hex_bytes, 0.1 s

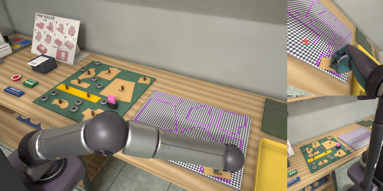R 270 715 472, -1 100 0, 45 0 89, 4, tips 18 34 124, 23 51 124, 7 56 125, -10 43 56, -22 41 51. Base. Camera 746, -1 61 79, 100 1 0

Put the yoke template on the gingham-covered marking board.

8008017DB7FE80081FFFF800800800800800800800800800800800800800800800800800800
